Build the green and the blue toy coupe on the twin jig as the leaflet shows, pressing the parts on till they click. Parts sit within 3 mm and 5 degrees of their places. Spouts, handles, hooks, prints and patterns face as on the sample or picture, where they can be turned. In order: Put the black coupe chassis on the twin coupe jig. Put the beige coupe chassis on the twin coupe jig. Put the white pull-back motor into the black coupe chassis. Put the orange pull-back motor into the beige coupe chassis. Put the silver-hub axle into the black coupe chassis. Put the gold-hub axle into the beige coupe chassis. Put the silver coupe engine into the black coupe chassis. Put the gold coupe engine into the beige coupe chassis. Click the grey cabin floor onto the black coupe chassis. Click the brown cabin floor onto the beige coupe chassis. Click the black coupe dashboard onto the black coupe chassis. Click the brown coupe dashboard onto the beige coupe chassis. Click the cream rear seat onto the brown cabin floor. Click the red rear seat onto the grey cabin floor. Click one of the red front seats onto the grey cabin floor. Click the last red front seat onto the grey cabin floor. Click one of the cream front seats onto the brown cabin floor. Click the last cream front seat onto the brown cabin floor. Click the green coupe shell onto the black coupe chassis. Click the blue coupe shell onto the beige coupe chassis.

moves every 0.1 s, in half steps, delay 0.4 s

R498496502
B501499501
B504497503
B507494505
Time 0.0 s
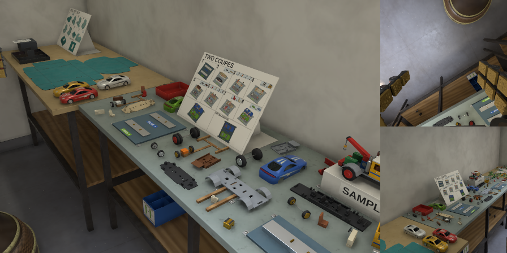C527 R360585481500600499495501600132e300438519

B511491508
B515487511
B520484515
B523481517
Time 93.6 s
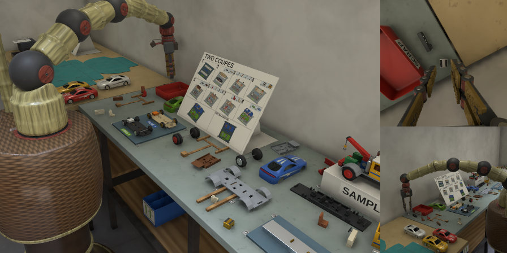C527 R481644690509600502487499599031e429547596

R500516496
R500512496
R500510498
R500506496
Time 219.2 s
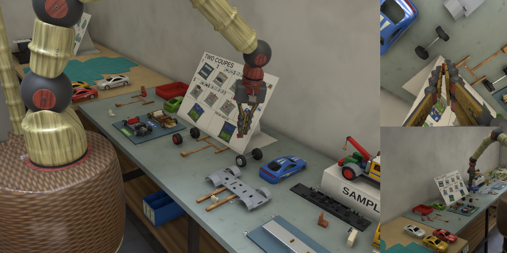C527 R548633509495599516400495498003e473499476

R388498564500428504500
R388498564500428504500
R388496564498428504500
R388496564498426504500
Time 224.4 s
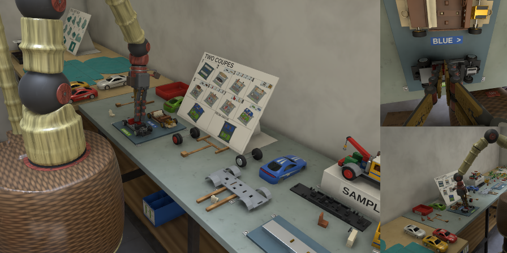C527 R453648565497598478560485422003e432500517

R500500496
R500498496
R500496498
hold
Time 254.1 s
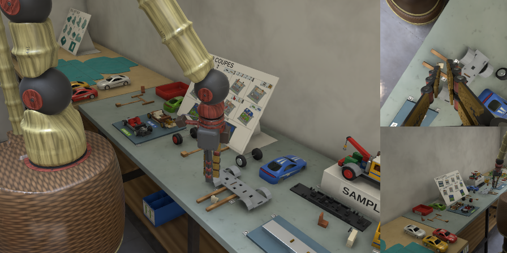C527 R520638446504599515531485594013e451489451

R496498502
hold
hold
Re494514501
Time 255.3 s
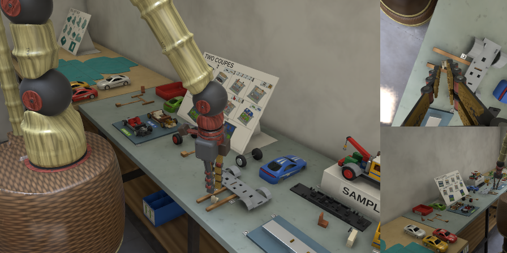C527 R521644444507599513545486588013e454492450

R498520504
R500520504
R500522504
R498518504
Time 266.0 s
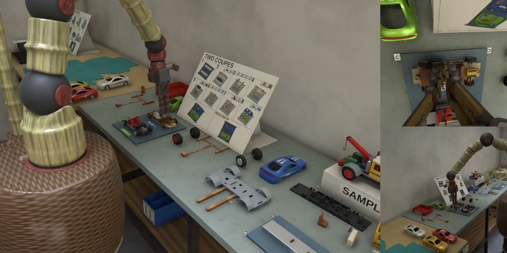C527 R478648582510599488559485421003e439506522

hold
R500496498500500500510
R500496498500500500507
hold
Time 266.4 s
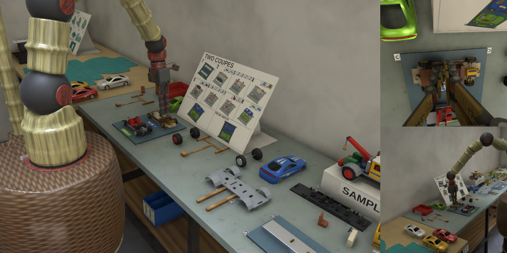C527 R478648582510599489559485420003e439505522

hold
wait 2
R498492498
R498486498
R500470500
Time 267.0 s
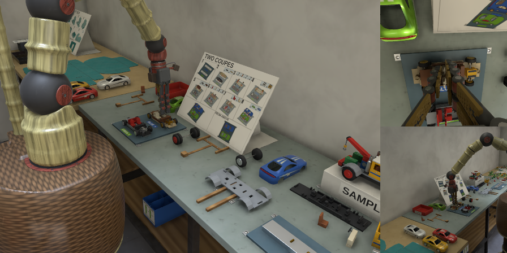C527 R478648582510599489559485420008e439505522

R502452502
R508446519502498500500
R514456540504498502500
R520476569505498507500
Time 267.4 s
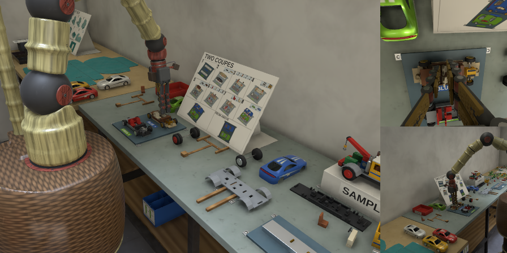C527 R478646582510599488559485420013e439505521

R527490596507498509500
R535496613511496509500
R543496616511496507500
R549498598511496507500
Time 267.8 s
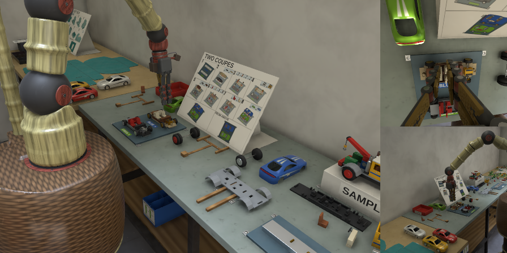C527 R480638588509599490559487421013e438502520

R548504574509498507500
R539510547507498505500
R524512523
R509510507
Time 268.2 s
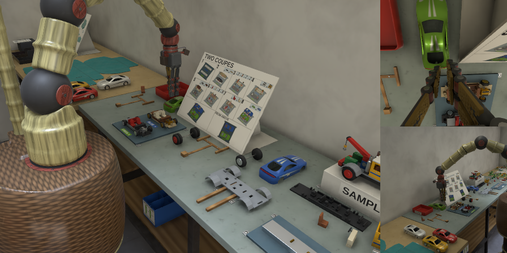C527 R488637610503600496562495422013e444511531

R502504500
hold
R500496498502500500500
hold
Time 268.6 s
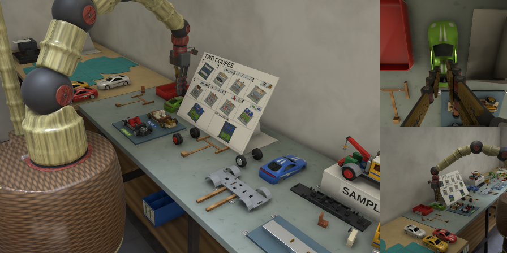C527 R495640619500600499563499422013e451520537

hold
R498496496500500500540
R498496496500500498540
R500498496500500498540
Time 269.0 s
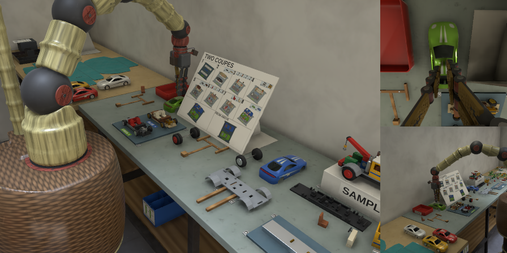C527 R495641620500600500563500422013e451521537

R500498498500500498540
R500500498500500500540
R500500496502500500540
R501502494502500500540
R498502496
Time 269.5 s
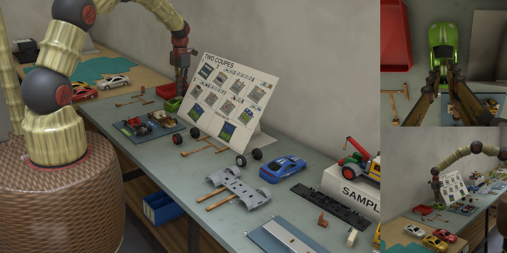C527 R495641620501600500563499422013e451520537

R498502498500500498500
R500504498
R500506496
R500510496
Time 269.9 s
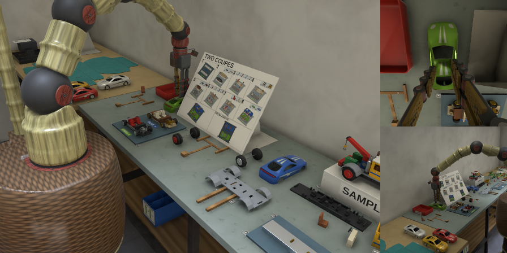C527 R495642619501600500563500422037e451521537

R498514496
R498518498
R498516498
R500512498
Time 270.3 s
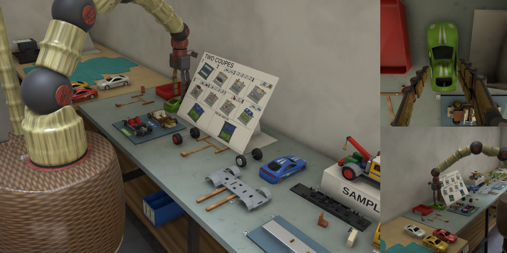C527 R495643619502600500563499422060e451521538

hold
hold
R498496496
hold
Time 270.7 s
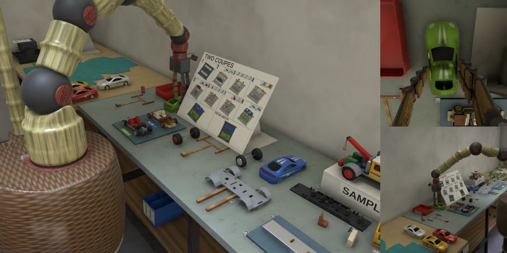C527 R495647619501600500563499422060e451523539

hold
R500496498500500500467
hold
hold
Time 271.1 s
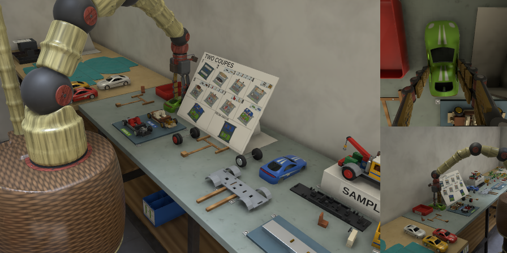C527 R495648619501600500563499422060e452524539

hold
hold
hold
hold
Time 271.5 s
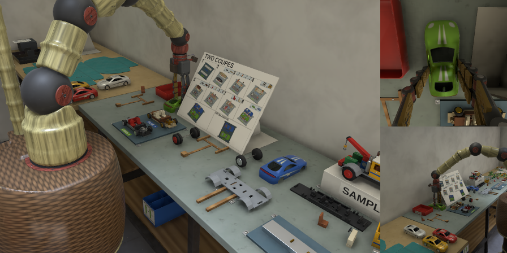C527 R495648619501600500563499422060e452524539

hold
hold
hold
hold
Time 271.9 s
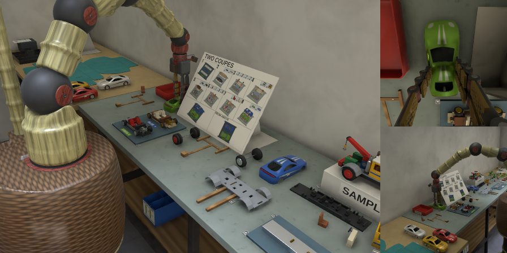C527 R495648619501600500563499422047e452524539

hold
hold
hold
R498490498
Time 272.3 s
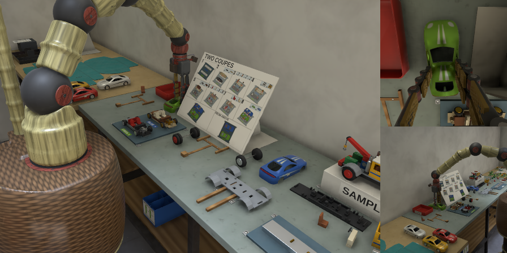C527 R495648619502600500563499422045e452524539

R498480498
R496454498
R491432495
R481416494
R469418490
R458436483
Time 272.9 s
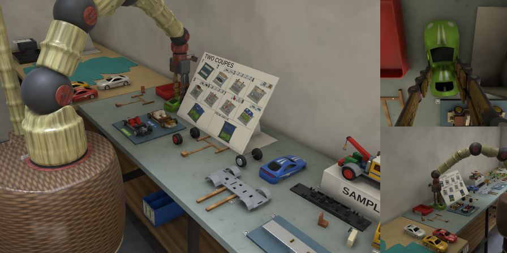C527 R495647619501600500563499422045e451523539

R449460474
R440482461500506500500
R435490452500512500500
R435496438500522502500
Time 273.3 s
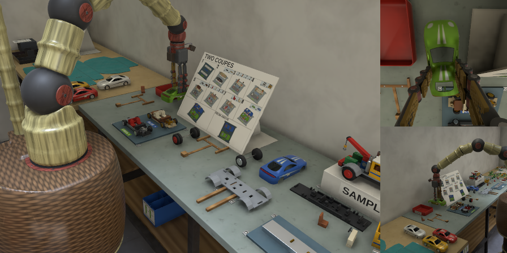C527 R491634619502600500563499422045e448515534

R435496434500534502500
R440496429498548502500
R442496427498560500500
R446496425498566500500
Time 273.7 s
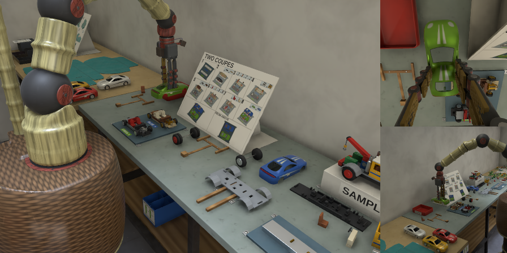C527 R480629612502600501560499420045e441506528

R447496421500568502500
R451494420500568502500
R453494418500568502500
R457494419498568500500
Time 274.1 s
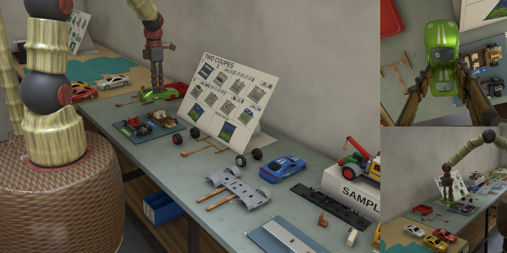C527 R468629599502600500532500405045e434498519

R459496419498568500500
R465496423498568500500
R472498428500566500500
R483504438500562500500
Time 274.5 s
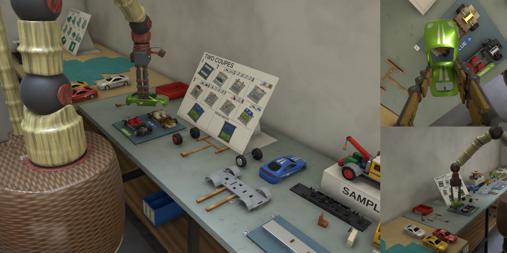C527 R457629584501600501485501401045e428492507

R492512451498556500500
R502526468498544502500
R508538483498530500500
R507534493500516500500
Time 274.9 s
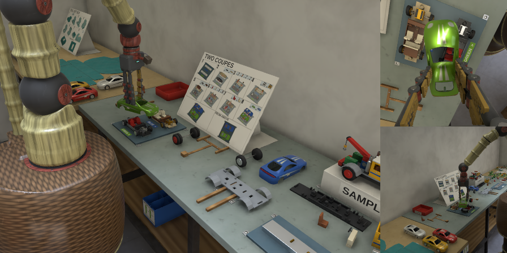C527 R450629569502600500442501419045e423487497

R502520496
hold
hold
R500494498
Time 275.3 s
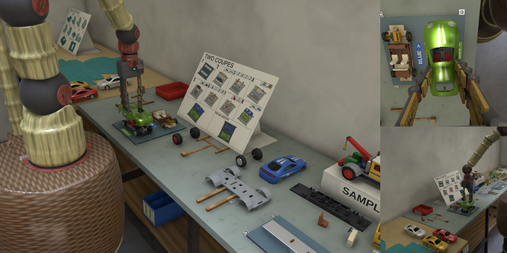C527 R450635562501600499419500441045e424488496

hold
R500496498500502500500
hold
hold
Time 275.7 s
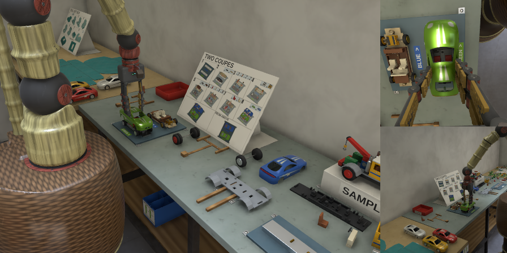C527 R450638561501600499418500443045e424489497

R500500498500498500500
R500504496
R500508496
R500508496500498498500
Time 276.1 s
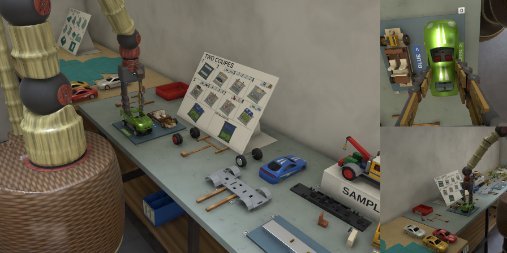C527 R450638562501600499417500444045e424489497

R500510496
R500510496
R498510496
R500508498
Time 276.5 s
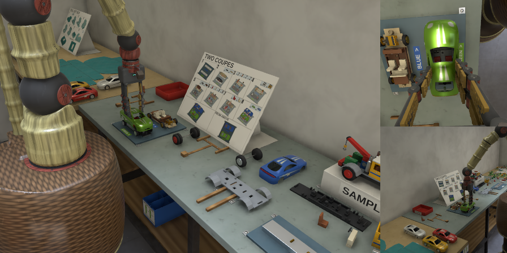C527 R450639561501600499418500443045e425490498

R500508498
R500506498
R498504498
hold
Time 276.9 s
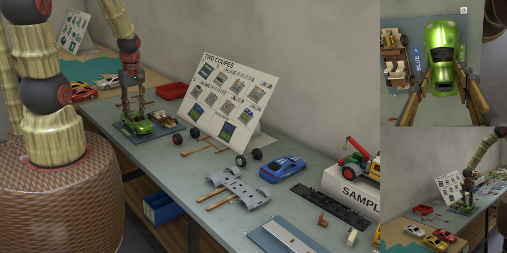C527 R450642561502600499418501442045e425491500

R500500498
hold
hold
R498506496
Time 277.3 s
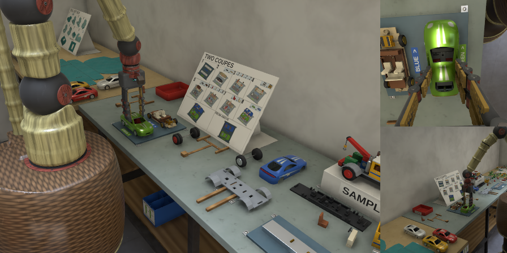C527 R450644561501600499418501442045e426492501

R498510496
R498516496
R498522496
R499526494
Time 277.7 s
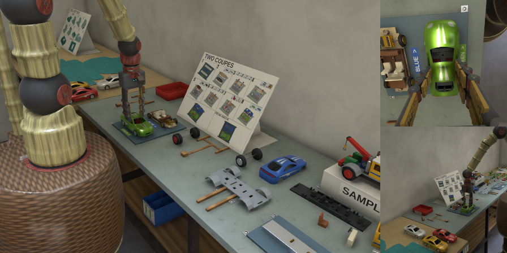C527 R450644561501600499418500442045e426492501

R499530494
R499530494
hold
R498524496
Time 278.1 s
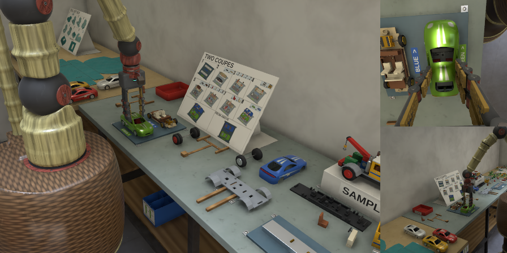C527 R450644561501600499418500442045e426492502

R498518496
R498510496
R498502498
R498498498
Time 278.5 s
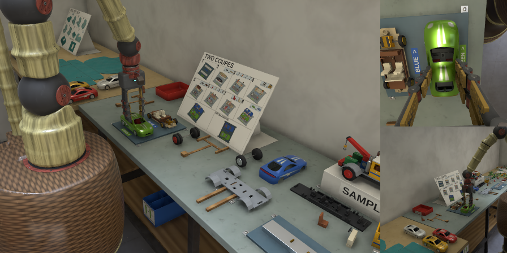C527 R450644561502600499418501442045e426492503

R498494498
hold
hold
R498494498500500500514
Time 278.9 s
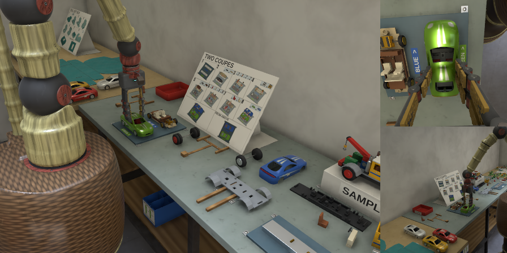C527 R450644561502600499418501442045e426492502

hold
hold
hold
hold
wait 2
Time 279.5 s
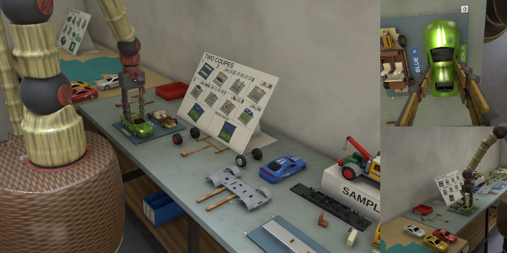C527 R450644561502600499418501442045e426492501

hold
R500496498
R500490498
R500480496
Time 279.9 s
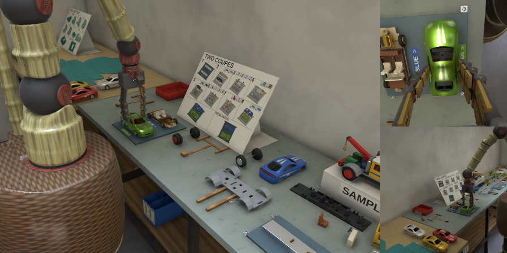C527 R450644561502600499418501442060e426492501

R505468493
R515460490502502500500
R535468478500506500500
R556482466500512500500
R582496451500518500500
